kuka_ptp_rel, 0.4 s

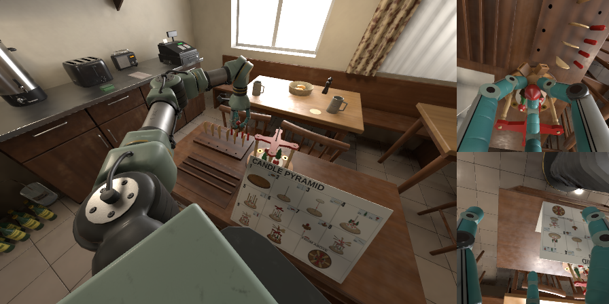R joints 105 45 -75 116 -120 138 114, 402 -204 391, 0 0 -100, 0 100 0, 142, tips 0 -82 147, 71 41 147, -71 41 147. L joints 95 60 -92 72 -126 114 37, 532 489 249, 0 0 -100, 46 89 0, 18, tips 0 16 147, 16 -9 148, -15 -8 148. Torso joints 449. Base. Head 48 44. Camera 81 62 668, 48 53 -70, 74 -67 0

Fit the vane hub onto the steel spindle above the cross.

R: PTP_REL {A1 0.01, A2 0.00, A3 0.04, A4 0.07, A5 0.02, A6 0.02, A7 0.06}
L: PTP_REL {A1 3.69, A2 -10.45, A3 0.70, A4 -5.14, A5 -1.73, A6 6.04, A7 12.05}
L: GRIP(2.9)
